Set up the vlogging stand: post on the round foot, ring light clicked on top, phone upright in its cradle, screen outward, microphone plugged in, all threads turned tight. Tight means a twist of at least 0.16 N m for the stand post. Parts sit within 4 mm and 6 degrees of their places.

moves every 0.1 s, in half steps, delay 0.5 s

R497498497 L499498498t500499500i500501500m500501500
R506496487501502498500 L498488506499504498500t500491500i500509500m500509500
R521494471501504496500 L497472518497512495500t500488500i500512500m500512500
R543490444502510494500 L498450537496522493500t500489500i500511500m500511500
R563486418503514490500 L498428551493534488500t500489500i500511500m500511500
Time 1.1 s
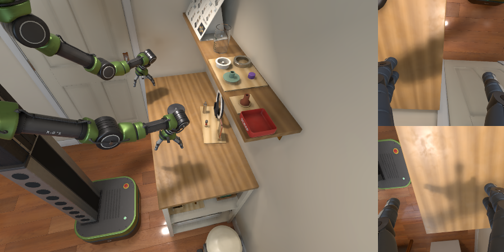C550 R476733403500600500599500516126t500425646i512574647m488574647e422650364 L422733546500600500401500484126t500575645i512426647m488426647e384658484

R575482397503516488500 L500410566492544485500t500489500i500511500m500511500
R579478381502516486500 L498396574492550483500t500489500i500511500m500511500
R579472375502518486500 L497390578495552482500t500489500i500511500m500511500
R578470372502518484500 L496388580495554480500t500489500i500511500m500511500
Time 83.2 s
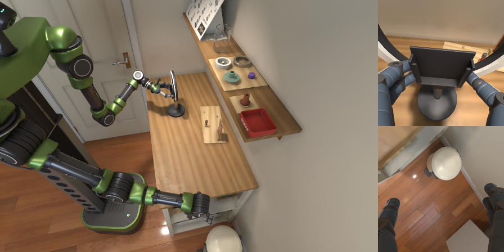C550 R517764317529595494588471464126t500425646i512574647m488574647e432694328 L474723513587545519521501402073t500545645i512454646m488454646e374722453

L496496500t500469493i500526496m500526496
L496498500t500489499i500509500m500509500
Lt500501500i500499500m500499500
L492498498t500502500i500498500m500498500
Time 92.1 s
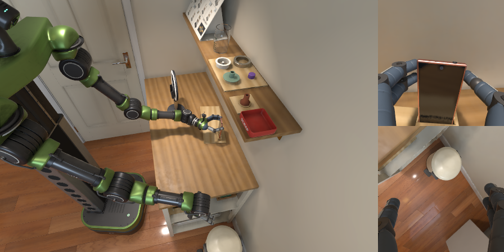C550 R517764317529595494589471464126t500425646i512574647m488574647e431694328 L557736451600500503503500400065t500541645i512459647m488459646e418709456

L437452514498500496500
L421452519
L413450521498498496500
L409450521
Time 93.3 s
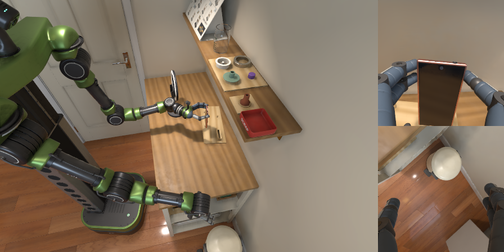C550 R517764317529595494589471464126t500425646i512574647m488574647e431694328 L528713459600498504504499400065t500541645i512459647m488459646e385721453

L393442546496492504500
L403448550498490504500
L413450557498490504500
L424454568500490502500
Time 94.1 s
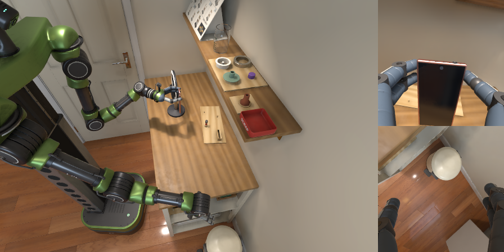C550 R517764317529595494589471464126t500425646i512574647m488574647e431694328 L486691473599504513513496401065t500541645i512459647m488459646e359721442

L483480579504494496500
L490484572
L494486568502498496500
L496490568502498496500
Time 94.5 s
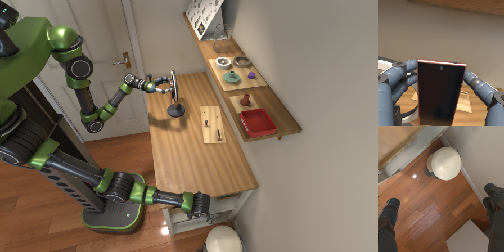C550 R517764317529595494589471464126t500425646i512574647m488574647e431694328 L476684485598504518518497402065t500541645i512459647m488459646e361721440

L498496564502498496500
L499506550
L500512532
L499510516
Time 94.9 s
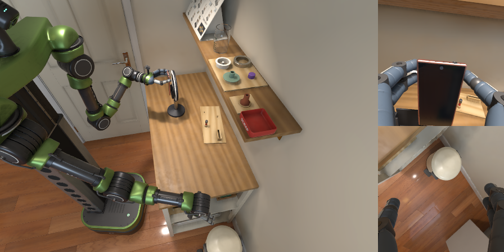C550 R517764317529595494589471464126t500425646i512574647m488574647e431694328 L472680502598502521521499402065t500541645i512459647m488459646e370722448

hold
hold
hold
L500500500502500500500
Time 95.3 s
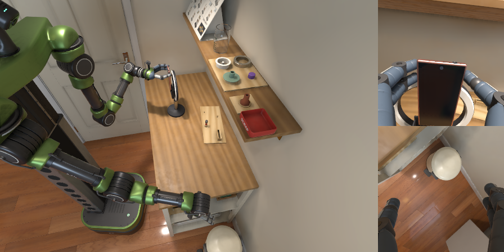C550 R517764317529595494589471464126t500425646i512574647m488574647e431694328 L473680512598500522522499402065t500541645i512459647m488459646e374722453

L504502500
L508502500
L510502501500502502500
L510504501
L506506500
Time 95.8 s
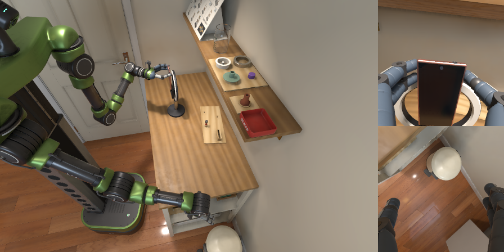C550 R517764317529595494589471464126t500425646i512574647m488574647e431694328 L473681514597500522522499403065t500541645i512459647m488459646e374722454

L504510500
L502510500
L500512500
L498510500
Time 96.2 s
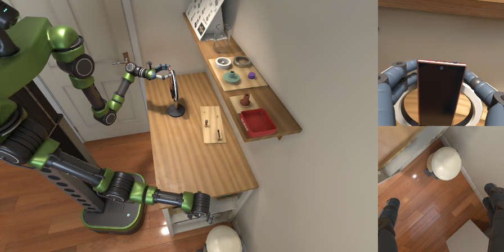C550 R517764317529595494589471464126t500425646i512574647m488574647e431694328 L475682514598501522522500402065t500541645i512459647m488459646e375722455

L498498500500500500500
hold
hold
hold
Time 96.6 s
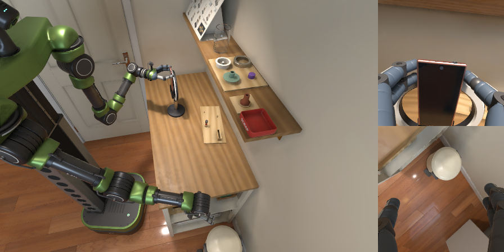C550 R517764317529595494589471464126t500425646i512574647m488574647e431694328 L476684514598501521521500402065t500541645i512459647m488459646e375722455

L496498498
hold
hold
L498492498
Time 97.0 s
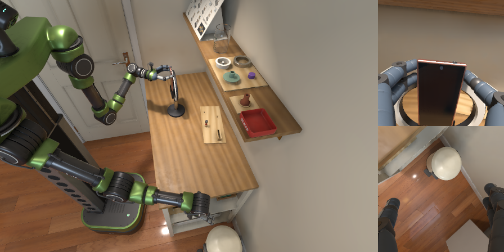C550 R517764317529595494589471464126t500425646i512574647m488574647e432694328 L476684514598501522521501402065t500541645i512459647m488459646e375722455

L498482498
L498480500
L496486500
hold
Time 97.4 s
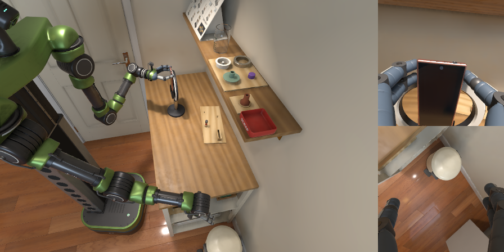C550 R517764317529595494589471464126t500425646i512574647m488574647e431694328 L476684514598501521521501402065t500541645i512459647m488459646e375722455

hold
hold
hold
L494500498
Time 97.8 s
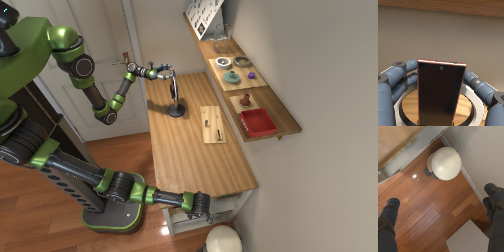C550 R517764317529595494589471464126t500425646i512574647m488574647e431694328 L476682514598501521521501402065t500541645i512459647m488459646e376722456

L492504498498500500500
L494506498
L500508500
L502510500
L502512500
L498512498
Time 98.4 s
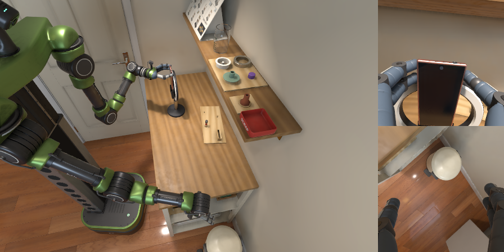C550 R517764317529595494589471464126t500425646i512574647m488574647e431694328 L476682514598501521521500402065t500541645i512459647m488459646e375722456

L498498500
hold
hold
hold
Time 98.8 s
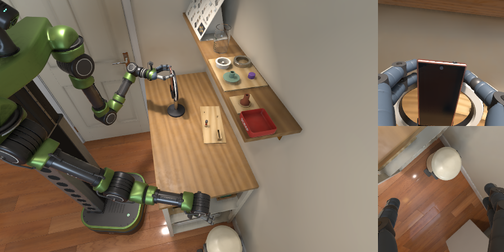C550 R517764317529595494589471464126t500425646i512574647m488574647e431694328 L476684514598501521521500402065t500541645i512459647m488459646e375722455

hold
L496498498
hold
L498492498
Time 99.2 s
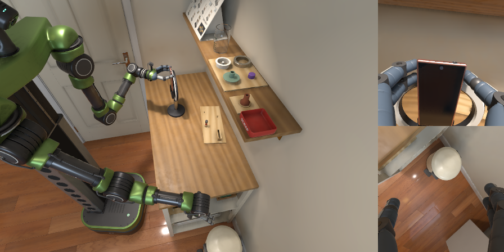C550 R517764317529595494589471464126t500425646i512574647m488574647e431694328 L476684514598501521521500402065t500541645i512459647m488459646e375722455

L498484498
L498480500
hold
hold
hold
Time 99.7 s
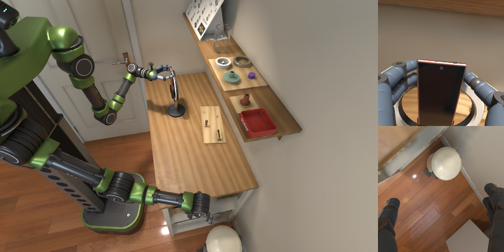C550 R517764317529595494589471464126t500425646i512574647m488574647e431694328 L476684514598501521521500402065t500541645i512459647m488459646e375722455

hold
L496500498t500478496
L494502498
L494506498
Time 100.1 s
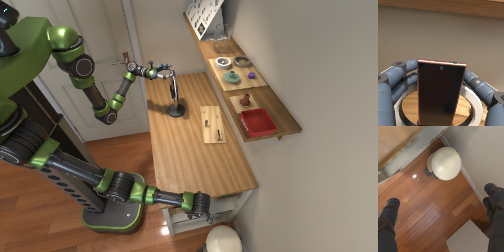C550 R517764317529595494589471464126t500425646i512574647m488574647e431694328 L476682514598501521521500402065t500541645i512459647m488459646e376722456

L498508498
L502510500
L502510500
L500510500
L498512498
L498498500
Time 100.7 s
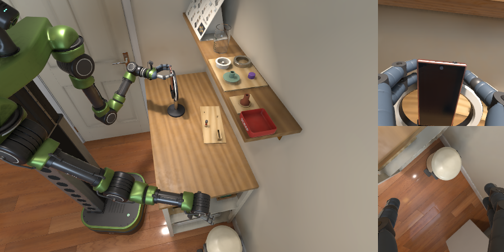C550 R517764317529595494589471464126t500425646i512574647m488574647e431694328 L475683514598501521521500402065t500541645i512459647m488459646e375722455

hold
hold
hold
L496498498
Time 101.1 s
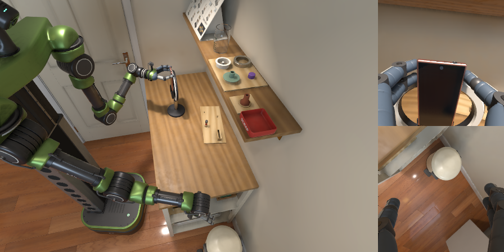C550 R517764317529595494589471464126t500425646i512574647m488574647e431694328 L476684514598500522522500402065t500541645i512459647m488459646e375722455

hold
L496496498
L498488498
L498482500
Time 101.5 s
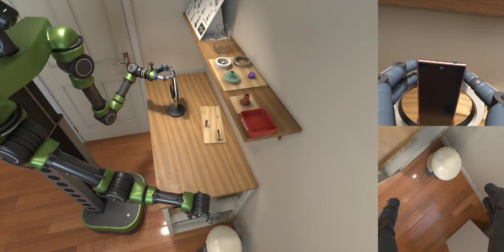C550 R517764317529595494589471464126t500425646i512574647m488574647e432694328 L476684514598501521521500402065t500541645i512459647m488459646e375722455

L498482500
hold
hold
hold
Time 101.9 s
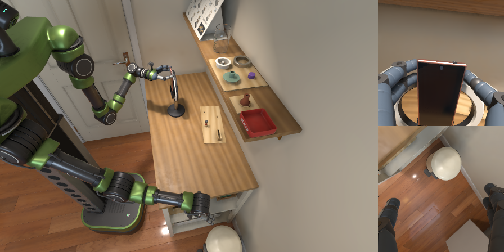C550 R517764317529595494589471464126t500425646i512574647m488574647e431694328 L476684514598501521521500402065t500541645i512459647m488459646e375722455

L496498498
L492500498
L488502495
L490506495502500500500
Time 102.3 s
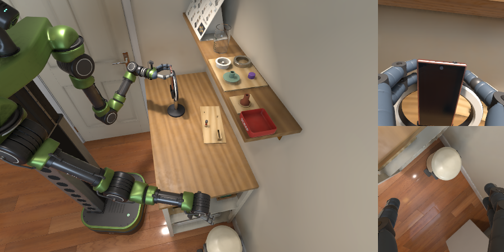C550 R517764317529595494589471464126t500425646i512574647m488574647e431694328 L476682514598501521521500402065t500541645i512459647m488459646e376722456

L496508498
L500508500
L502510500
L500510500
L498512500
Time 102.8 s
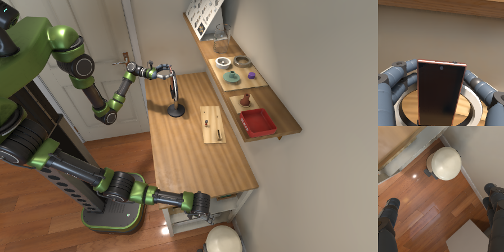C550 R517764317529595494589471464126t500425646i512574647m488574647e431694328 L475682514598501521521500402065t500541645i512459647m488459646e375722455

L498512500
L498512500
L498512500
L496512498
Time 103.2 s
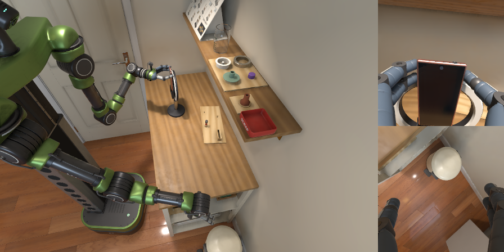C550 R517764317529595494589471464126t500425646i512574647m488574647e431694328 L475684514598501521521500402065t500541645i512459647m488459646e374722454

L496512498
L498498500
hold
hold
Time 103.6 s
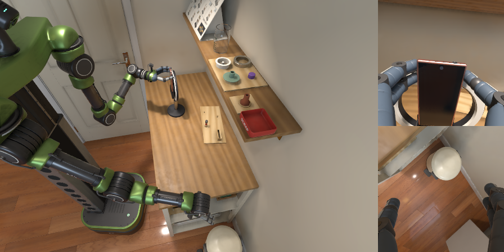C550 R517764317529595494589471464126t500425646i512574647m488574647e431694328 L475686514598501521521500402065t500541645i512459647m488459646e374722453

hold
hold
hold
hold
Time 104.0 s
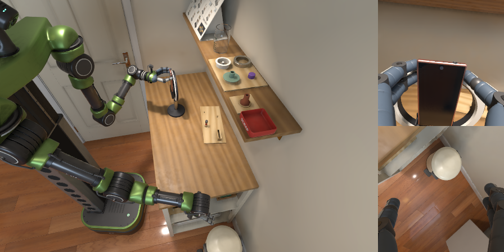C550 R517764317529595494588471464126t500425646i512574647m488574647e431694328 L475687513598500521521500402065t500541645i512459647m488459646e374722453

L496502500
L496506500
L496512500
L498516500
L498498500500500500500
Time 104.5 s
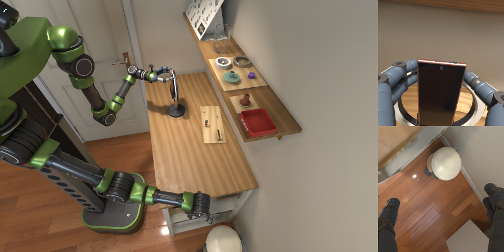C550 R517764317529595494589471464126t500425646i512574647m488574647e431694328 L476687514598501521521500402065t500541645i512459647m488459646e374722453

hold
hold
L500498502
hold
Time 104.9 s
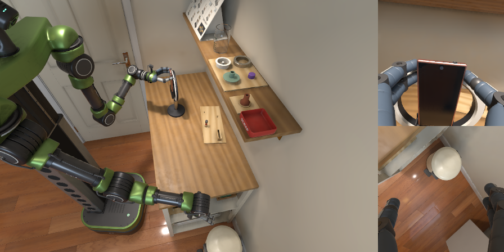C550 R517764317529595494588471464126t500425646i512574647m488574647e431694328 L475688513598500521521500402065t500541645i512459647m488459646e373722453

hold
L496486500502498502500
L498476500
L498468500
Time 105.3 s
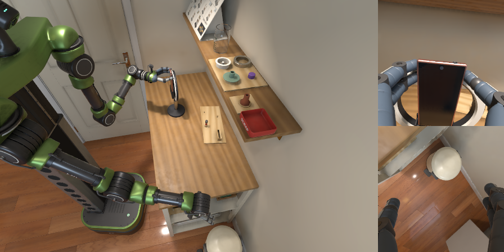C550 R517764317529595494589471464126t500425646i512574647m488574647e432694328 L476687514598500521521500402065t500541645i512459647m488459646e374722453

L498468498
L496478498
hold
hold
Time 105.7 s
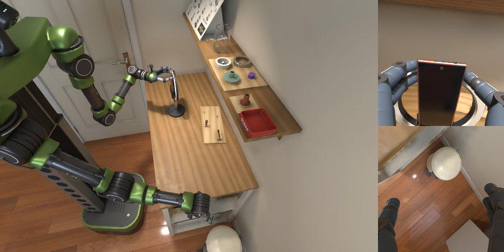C550 R517764317529595494589471464126t500425646i512574647m488574647e431694328 L475687514598501522522500402065t500541645i512459647m488459646e374722453

L498496500
hold
L498498500
L498500498498502500500
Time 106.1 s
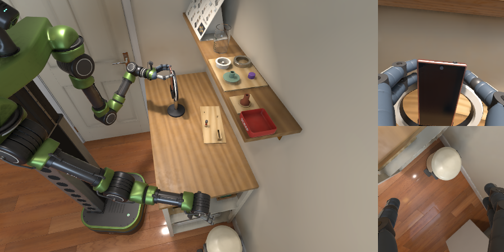C550 R517764317529595494589471464126t500425646i512574647m488574647e431694328 L475682514598501522522501402065t500541645i512459647m488459646e375722455

L498502498
L500504498
L502508500
L502510500
L500510500
L498512498
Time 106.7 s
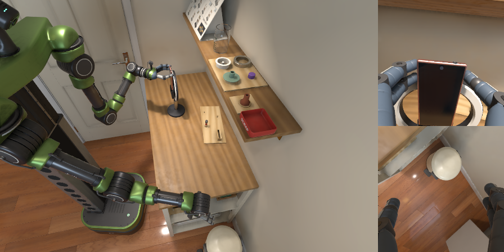C550 R517764317529595494589471464126t500425646i512574647m488574647e431694328 L476682514598501521521500402065t500541645i512459647m488459646e375722455

L498512498
L498496500
L500496500
hold
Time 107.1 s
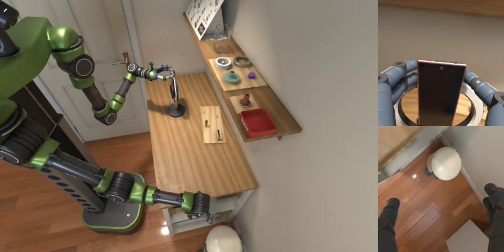C550 R517764317529595494589471464126t500425646i512574647m488574647e431694328 L476684514598501521521500402065t500541645i512459647m488459646e375722455

hold
hold
hold
L496490498
